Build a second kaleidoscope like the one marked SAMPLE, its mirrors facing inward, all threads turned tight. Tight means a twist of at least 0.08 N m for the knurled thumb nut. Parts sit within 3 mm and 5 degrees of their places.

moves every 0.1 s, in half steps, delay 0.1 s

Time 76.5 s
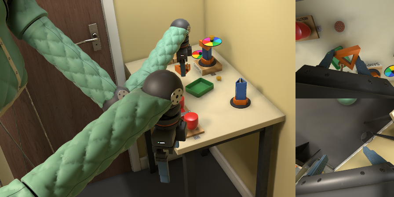C535 R495675425500600500524500597110e397635346 L517743640500600500499500600062e450700535

L612462433500440500500e558418474
L612462433500438500500e553420481
L612464433500438500500e551426491
L608468437500440498500e546432499
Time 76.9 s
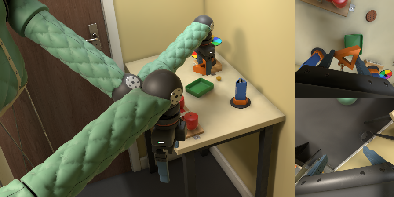C535 R495675425500600500524500597110e397635346 L541736625499600500456500590062e461684528

L606472439500448498500
L602476440500456498500
L590486446500468498500
L577494453498480498500
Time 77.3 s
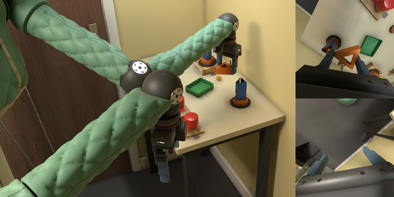C535 R495675425500600500524500597110e397635346 L563731612500600500427500568062e469671528

L552512469498490500500
L533524482
L514528493
L502520500500500498500
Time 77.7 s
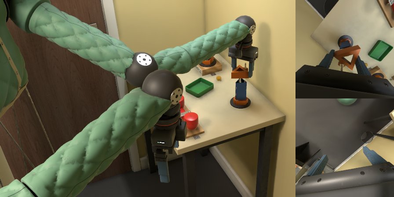C535 R495675425500600500524500597110e397635346 L576733604499600500420500560062e472668532

hold
hold
hold
L498498502
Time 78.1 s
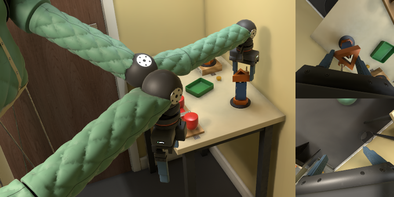C535 R494675425500600500524500597110e397635346 L576735604500600500420500560062e472669532

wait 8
L498496504
hold
hold
hold
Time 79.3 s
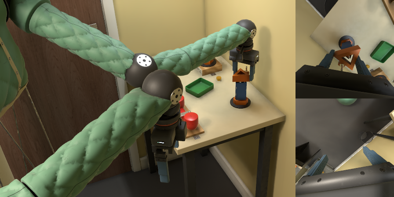C535 R495675425500600500524500597110e397635346 L576735604500600500420500560062e472669532

L498500502
L498502504
L500506506
L500506506
L498508504
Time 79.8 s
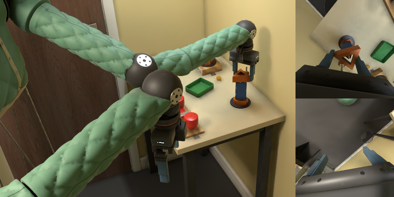C535 R495675425500600500524500597110e397635346 L576737605500600500420500560062e472669533

L498508502e507498516
L498510502
L498508502
L498510504
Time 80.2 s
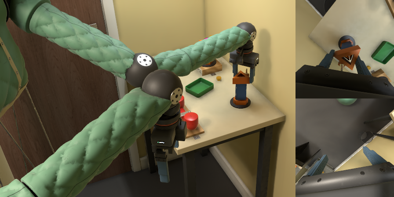C535 R495675425500600500524500597110e397635346 L576739605500600500420500560062e472669533

L498508502
L498510502
L498510502
L498510502
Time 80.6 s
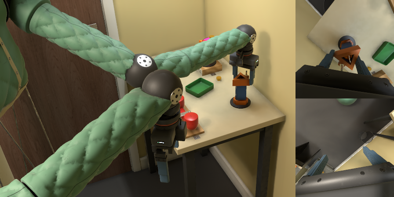C535 R495675425500600500524500597110e397635346 L576741605500600500420500560062e472670534

L498508502
L498508504
L498508504
L498506504
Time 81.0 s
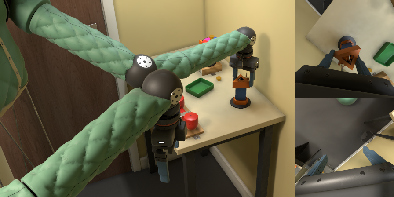C535 R495675425500600500524500597110e397635346 L576744605500600500420500560062e472671535

L498502502
hold
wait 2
L498500504500500500516
hold
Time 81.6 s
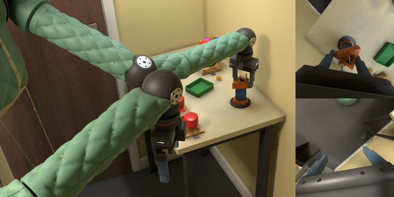C535 R495675425500600500524500597110e397635346 L576745605500600500420500560062e471672535

hold
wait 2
L498496502
hold
hold
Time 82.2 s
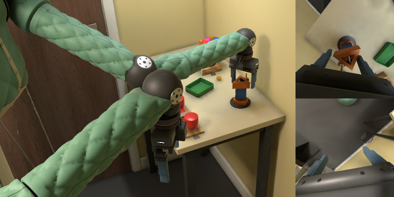C535 R495675425500600500524500597110e397635346 L576745605500600500420500560078e471672535

hold
L498482502
L498464502
L498436504
L495418510500502500500
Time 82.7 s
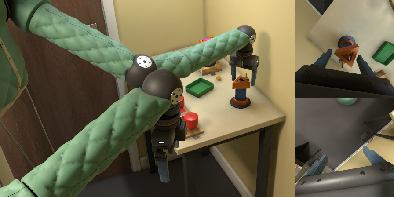C535 R495675425500600500524500597110e397635346 L576740605500600500420500560078e471671534

L492396528500504500500e522460505
L485388549500508500460e527458516
L477396577500514500460e528468534
L470412598500520500460e531480552
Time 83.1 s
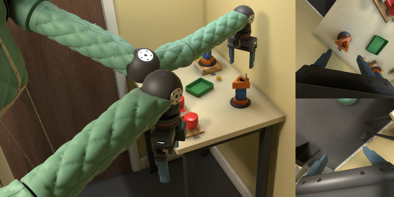C535 R495675425500600500524500597110e397635346 L574720611501600500423500563078e474664532

L465434612500524502463
L464446622500526502500
L462462624500528500500
L460472624500528500500
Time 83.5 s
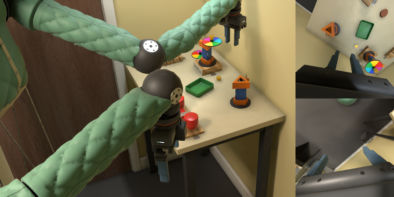C535 R495675426500600500524500597110e397635346 L568707634500600500435500576035e479662542

L458482630500528500500e518506593
L460490628500528500500
L460500632500530500500
L460510626500528500500
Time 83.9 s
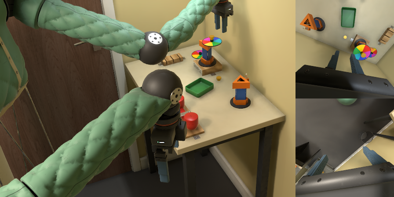C535 R495675425500600500524500597110e397635346 L560704660500600500452500588035e482663559

L460516628500528500500
L462524626500528500500e497512606
L462536622500528500500
L462544620500528498500
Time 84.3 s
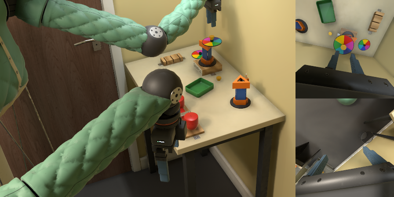C535 R495675426500600500524500597110e397635346 L552709686500600500470500596035e482667579

L463558610500530498500
L465572604502530500500
L470586590502528500500
L475598577500524498500e466522588
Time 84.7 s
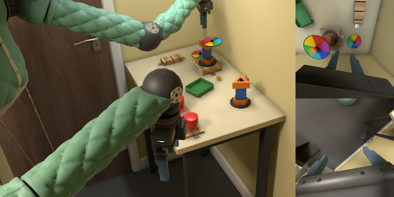C535 R495675426500600500524500597110e397635346 L545722708499600500491500600035e477672600

L478608559500520498500e467522578
L483608541500516498500e466520568
L491600523502510498500e468520556
L493588512502506498500e473514548
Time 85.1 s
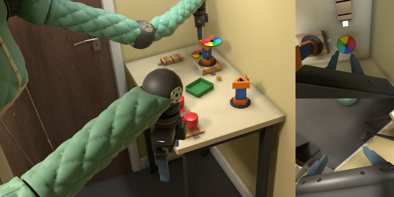C535 R495675426500600500524500597110e397635346 L542745720500600499505501600035e470678616

L496572502e480510539
L496556498
L498536498
L496518500
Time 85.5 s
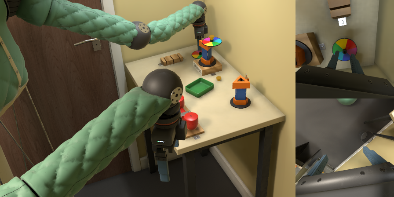C535 R495675426500600500524500597110e397635346 L541759721500600500506500600035e465681622

L496506498
hold
L498496498
hold
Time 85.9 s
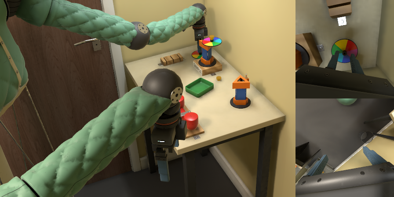C535 R495675426500600500524500597110e397635346 L541762721500600500506500600035e464682623

hold
L500502496
L502508496
L502516496
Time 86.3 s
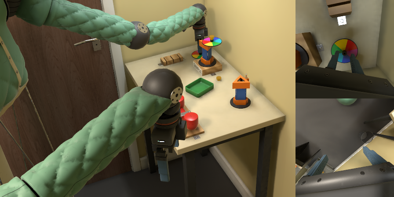C535 R495675426500600500524500597110e397635346 L542763721500600500506500600035e464682624

L500520498
L498516498
L496506500500500500500
hold
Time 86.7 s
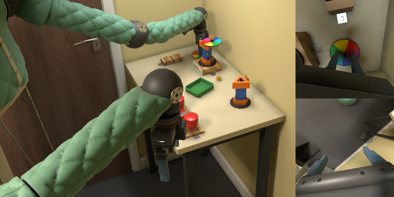C535 R495675426500600500524500597110e397635346 L542767721500600500506500600035e463682626

L496496498
L496494498500500500465
hold
hold
hold
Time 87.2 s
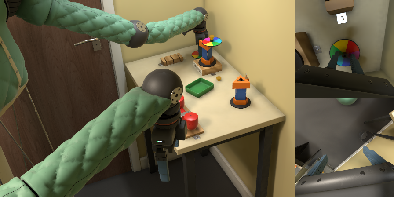C535 R495675426500600500524500597110e397635346 L542767721500600500506500600031e463682627

hold
hold
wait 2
L498480498
L498460496
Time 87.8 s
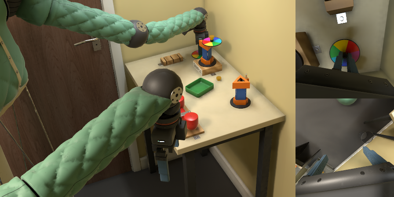C535 R495675426500600500524500597110e397635346 L542767721500600500506500600015e463682627

L498430494500498500500
L499406492500494500500e528476472
L501388484500490500500
L504382476500484500500
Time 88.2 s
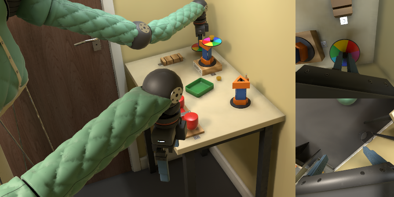C535 R495675426500600500524500597110e397635346 L543753720500600500504500600015e466680621

L508384466500476502500
L511390459500470502500e537460456
L513394447500464502500e540458444
L518402437500462500500e536460440
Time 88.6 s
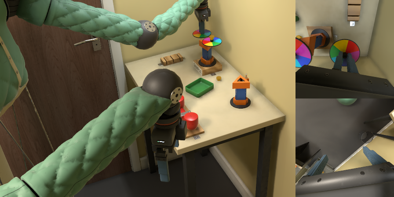C535 R495675426500600500524500597110e397635346 L545730713500600500486500599015e474675609

L521412425500460500500e534462434
L525420415500458500500
L526434409500460502500
L528440404498460502500
